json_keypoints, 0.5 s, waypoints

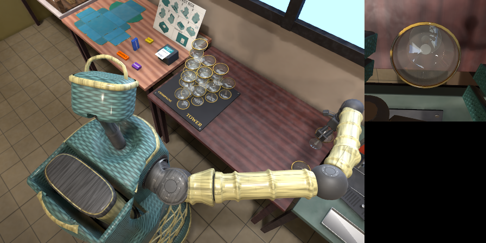R 819 -668 137, 0 1 -100, 91 -41 0, 112. Base. Camera -116 -419 1279, 42 33 -85, 57 -82 -3
{"arm": {"points": [819.0, -669.5, 257.1, 759.0, -641.1, 137.4, 879.2, -695.6, 136.9]}, "base": [0.0, 0.0, 0.000]}

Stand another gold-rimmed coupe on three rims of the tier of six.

{"arm": {"points": [819.0, -670.4, 219.4, 758.9, -641.9, 99.6, 879.1, -696.5, 99.1]}, "base": [0.1, 0.0, 0.000]}
